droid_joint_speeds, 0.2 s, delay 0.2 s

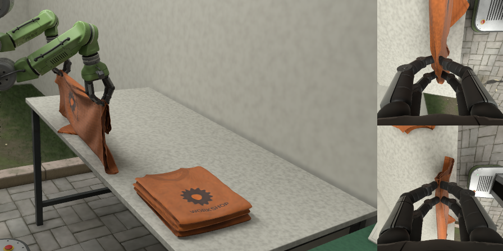R joints 20 -42 77 90 129 143 -72, 423 -297 276, 27 -1 -96, -96 3 -27, 0, tips 19 -11 146, 18 5 147, -18 8 147, -18 -8 147. L joints 16 -42 87 68 49 -127 28, 455 287 238, 21 -1 -98, -98 4 -21, 1, tips 18 0 146, 18 -17 146, -18 -10 148, -18 6 148. Torso joints 830. Base. Camera -194 -1784 775, 53 78 -34, 84 -53 8

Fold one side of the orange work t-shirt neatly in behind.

[-0.05, 0.15, -0.03, -0.16, -0.02, -0.02, 0.05, 1.00, 0.000, 0.000, 0.000, 0.000, 0.000, 0.000, 0.000, 0.000, 0.000, 0.000, 0.000, 0.000, -0.03, 0.18, -0.05, -0.18, -0.03, 0.02, 0.02, 1.00, 0.000, 0.000, 0.000, 0.000, 0.000, 0.000, 0.000, 0.000, 0.000, 0.000, 0.000, 0.000, 0.000, -0.245, 0.005, 0.00]
